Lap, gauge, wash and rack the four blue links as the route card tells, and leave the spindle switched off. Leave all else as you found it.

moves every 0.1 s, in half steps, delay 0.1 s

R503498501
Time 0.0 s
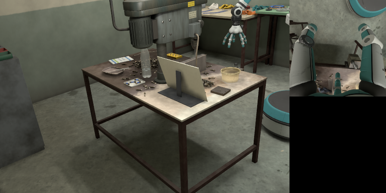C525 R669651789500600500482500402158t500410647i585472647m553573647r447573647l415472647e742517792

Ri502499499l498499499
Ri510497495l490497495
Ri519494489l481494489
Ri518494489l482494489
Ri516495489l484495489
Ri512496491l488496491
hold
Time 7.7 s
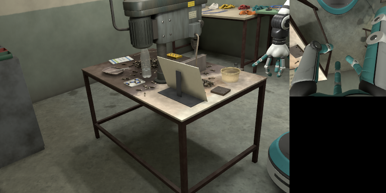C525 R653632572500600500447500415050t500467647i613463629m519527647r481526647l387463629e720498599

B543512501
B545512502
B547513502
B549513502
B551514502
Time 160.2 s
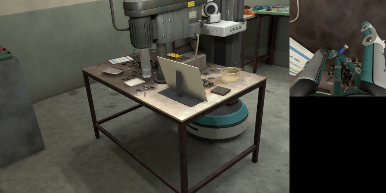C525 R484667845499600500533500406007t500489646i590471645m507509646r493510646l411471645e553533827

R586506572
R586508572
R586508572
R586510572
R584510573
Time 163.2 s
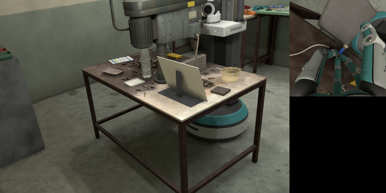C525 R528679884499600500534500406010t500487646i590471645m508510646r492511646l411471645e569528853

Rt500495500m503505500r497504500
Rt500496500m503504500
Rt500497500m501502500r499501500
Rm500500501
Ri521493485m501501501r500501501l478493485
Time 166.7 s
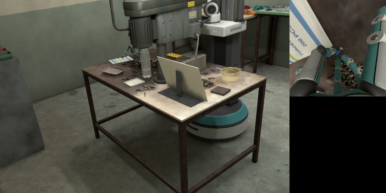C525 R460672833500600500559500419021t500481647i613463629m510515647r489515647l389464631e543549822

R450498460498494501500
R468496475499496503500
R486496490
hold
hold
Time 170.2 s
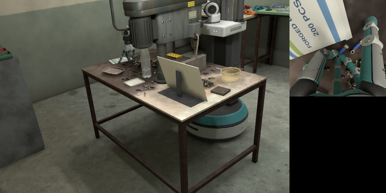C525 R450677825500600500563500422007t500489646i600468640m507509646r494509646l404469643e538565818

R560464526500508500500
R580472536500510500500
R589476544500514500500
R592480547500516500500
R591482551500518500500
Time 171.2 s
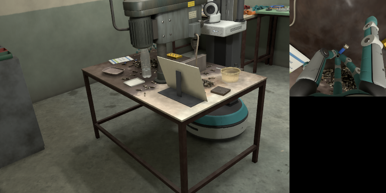C525 R493667851499600499543500410007t500489646i600468640m507509646r494509646l405469643e557528830

R591508551502506499500
R591510551500504500500
R593512551499504498500
R591512549499504498500
R588510546502504499500
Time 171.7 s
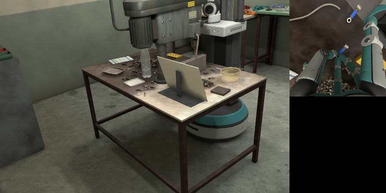C525 R518670865500600499538500407007t500489646i600468640m507509646r494509646l405469643e566522839

R580508543502504499500
R559506531500504500500
R538504519
R518502509
hold
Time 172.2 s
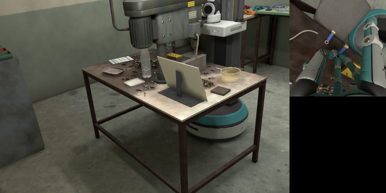C525 R535672874499600499535500406007t500489646i600468640m507509646r494509646l405469643e573519847

hold
hold
hold
hold
R502504499
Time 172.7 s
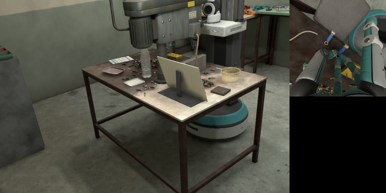C525 R534672874500600500535500406007t500489646i600468640m507509646r494509646l405469643e573519847

R502512499
R504520499
R504524499500502500500
R502520499
R502514499
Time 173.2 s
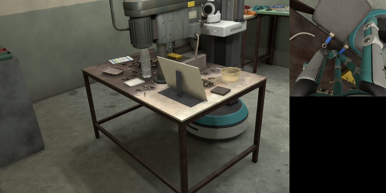C525 R535677874500600500535500406007t500489646i600468640m507509646r494509646l405469643e571522849

R502506499
R501502497t500507496m496495497r504495497l497499498
Rt500502499m499498499r501498499l499500499
Rt500499500m500501500r499500500l499500500
Rm500501500r499501500
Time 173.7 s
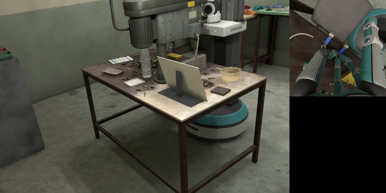C525 R535679874500600500534500406008t500488646i600468640m507510646r493510646l406470644e570524849

Rt500499500m500501500l498499499
Rt500499500m501501500r499501500
R502500499t500496500i502499498m502503500r498503500l497499498
Rt500494500i506498496m504505500r496505500l493498495
Rt500493500i508498494m504505500r496505500l491497493
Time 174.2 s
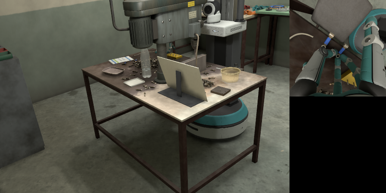C525 R535679874500600500534500406013t500486646i600467640m508512646r492511646l404469643e570524849

Rt500494501i509497492m502503501r498503501l487496490
Ri508498493l489496491
Rt500498501i506498494l488496490
Rt500502499i503499497m499499499r501499499l493497493
Rt500506497i497501503m497496497r503496497l498499498
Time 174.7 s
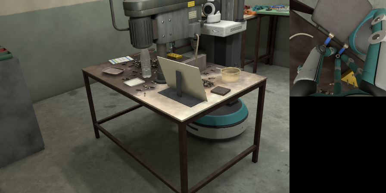C525 R535679874500600500534500406022t500480646i611464631m511515646r489515647l393465634e570524849

Rt500507497i494502505l504501504
Rl506502505
Rt500503499i494502505m499498499r502498499l506502505
R500494500t500495502i506498495m503503502r498503502l495499495
R499484498t500498501i504498497m501501501r499501501l492498493
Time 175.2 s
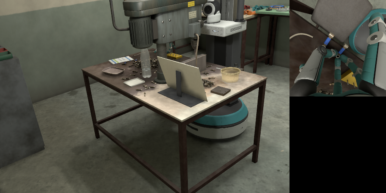C525 R535679874500600500534500406011t500487643i605466635m508511644r492511644l397466638e570524849

R491472492500510500500t500499501i498500501l495499496
R473464484500524500500t500498502i503499497m501503502r498503502l494498495
R450466471500542500500l494498495
R426472457500564500500l493498494
R412478452500576500500l497499497
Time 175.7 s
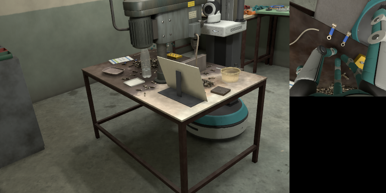C525 R526671869500600500510500401019t500482646i611464631m510515646r490514646l390464632e570520845

R409482449500580500500
R408482447500580500500l499499499
R406482447498582501500
R406482447498584501500
R406484447500586500500l499500499
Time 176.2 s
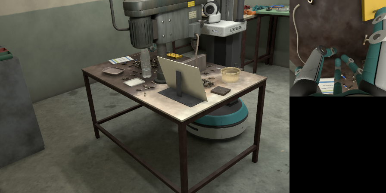C525 R503667857500600500445500417020t500482647i612464629m510515647r489515647l388464630e562524834

R406488447501586502500
R409496449499586503500
R411504450499588503500
R411512450499590503500
R409516451500592500500
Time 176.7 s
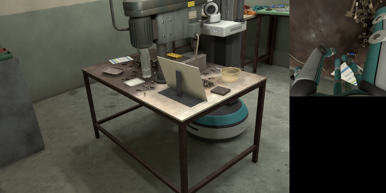C525 R474666841500600500400500493020t500482647i612464629m510515647r489515647l387464629e551535826

R409516451500592500500
R411514450499590503500
R419512454499584503500
R427512459501578502500
R440510467501562502500
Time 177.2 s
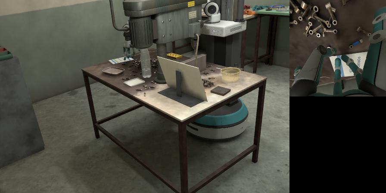C525 R450671827501600500428501569020t500482647i612464629m510515647r489515647l387464629e540557819

R458504476499542503500
R479500488499522503500
R494498496501508502500
hold
hold
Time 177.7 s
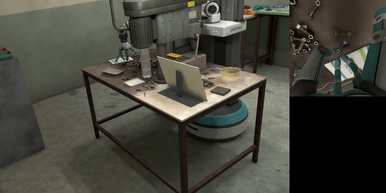C525 R442672823500600500450500587020t500482647i612464629m510515647r489515647l387464629e537573816

R500504500
R500514500
R501524497
R501526497
R502520499
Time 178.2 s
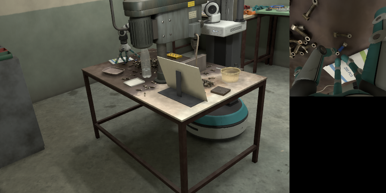C525 R442676822500600500450500587020t500482647i612464629m510515647r489515647l387464629e537577816

R504512501
R502504499
Rm501500500
hold
Rt500501500m500498500r501499500
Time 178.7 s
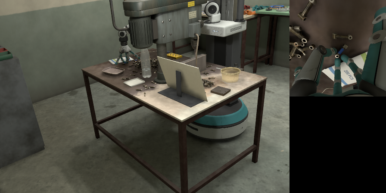C525 R442679822500600500450500587020t500482647i612464629m510515646r489514647l387464629e537580816

Rt500505500m497496500r503496500
hold
Rt500505500m497496500r503496500
Rt500505500m497496500r503496500
Rt500499500m497496500r501500500
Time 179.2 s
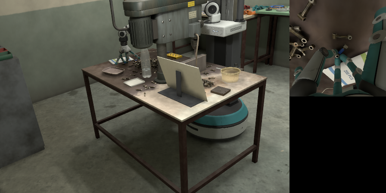C525 R441679822500600500450500587010t500487647i612464629m508511647r492511647l387464629e537580816

Rt500499500m497496500
R504504501t500504498m498498498r503497498
Rt500510495i496501504m497496496r505494496l504501503
Rt500514493i494502505m496494495r507491495l506502505
Rm495493495r506491495l506502505
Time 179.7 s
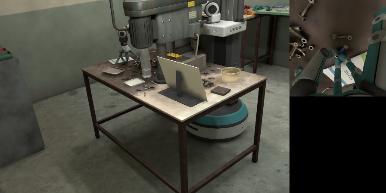C525 R441679822500600500450500587007t500488646i611464631m506509646r493510647l390464631e537580816

Rt500511494i494502505l506502505
Ri494502505m495492495l506502505
Ri494502504l506502504
Ri494502504r505491495l506502504
Ri494502504l506502504
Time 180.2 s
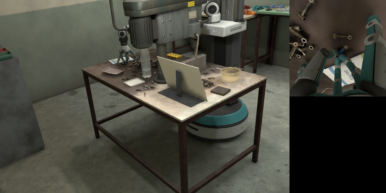C525 R441679822500600500450500587006t500489646i601467639m506509646r493510647l399467638e537580816

R504494501i493502504l507502504
R507484502500498500500i493502504l507502504
R519468506500486500500r505490494l506502503
R535456516501472502500i495502502l506502503
R555458524501454502500
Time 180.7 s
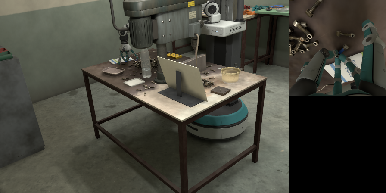C525 R443676823500600500446500584007t500489647i593470643m506509646r493510647l407470643e537574816

R567466530500440500500
R577468535499430498500
R588468542499422498500
R595468544500418500500
R595468544502416499500
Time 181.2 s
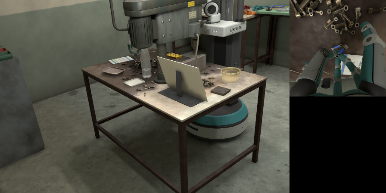C525 R464665834499600500406499533007t500489647i589471645m506509646r493510647l411471645e545545821

R594470542501416497500
R594476542501416497500
R596486541501418497500
R598500539501420497500
R597512537500424500500
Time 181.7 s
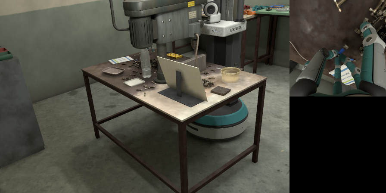C525 R490660845499600500410500456007t500489647i589471645m506509646r493510647l411471645e558525827

R597518537500426500500m496493496r504490494
R597522537502426499500
R597522537502426499500
R599522536501426497500
R599524536501426497500
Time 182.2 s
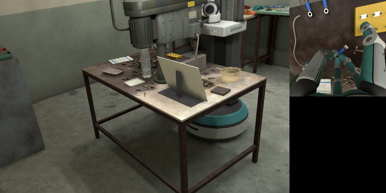C525 R517666856499600500461500408007t500489647i589471645m506509646r493509647l411471645e567518833

R594522535500430500500
R589520533500434500500
R572516526502446499500
R550512517502462499500
R526506508500478500500
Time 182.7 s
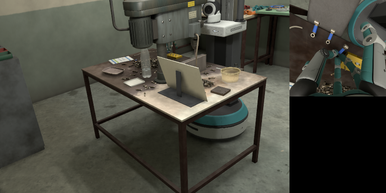C525 R539672864499600500519500402007t500489647i589471645m506509646r493509647l411471645e574516842

R510502503
hold
hold
hold
hold
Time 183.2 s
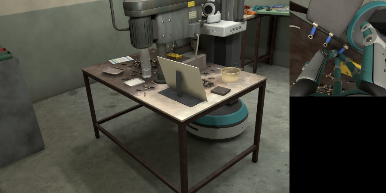C525 R541672865499600500525500403007t500489647i589471645m506509646r493509647l411471645e575516844

hold
hold
Rm497492495r504489493
hold
hold
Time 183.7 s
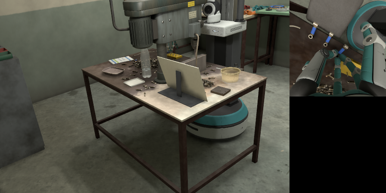C525 R541672865499600500525500403006t500489647i589471645m506508646r493509646l411471645e575516844

R502506499500498500500
R504514499500496500500
R504520499
R504522499502498499500
R504520499
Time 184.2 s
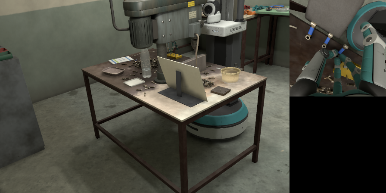C525 R542676865500600500527500404006t500488647i589471645m507508646r493509646l411471645e573518845

R500514500m497494496r505490494
R500506500
R502502499t500508495m498495497r503493496
Rt500503499m499498499r501497499
Rt500499500m500499500r499500500
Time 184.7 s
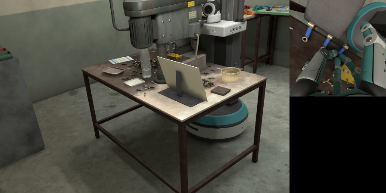C525 R542679865500600500527500404007t500489647i589471645m507509646r493509646l411471645e571520846

Rm501500500
Rt500499500m501500500r499500500
Rt500498500m501501500r499501500
Rt500496500i502499499m502503500r498503500l498499499
Rt500493500i509497496m504506500r496505500l491497495
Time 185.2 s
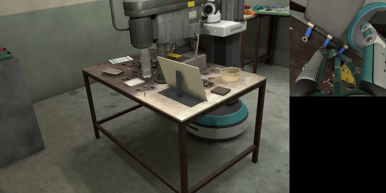C525 R542679865500600500527500404010t500487647i589471645m508510646r492510646l411471645e571520846

Rt500493500i513496493m505507500r495506500l485495491
Rt500493500i513496492m504506500r496506500l484495490
Rt500495501i512496491m503505501r497505501l486495490
Rt500498501i512496490m501502501r499502501l489497491
Rt500502500i508497493m499500500r501500500l494498495
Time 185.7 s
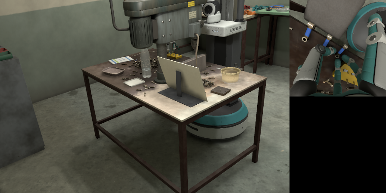C525 R542679865500600500527500404025t500479646i606466635m512516646r488516646l392465634e571520846

Rt500506497i501499499m497496498r503496498l501500501
Rt500510495i495501504m495493496r505493496l506502505
Ri494502505m495493496r505493496l506502505
Ri494502505l506502505
Rt500492505i506498495m503504504r496505504l494498495
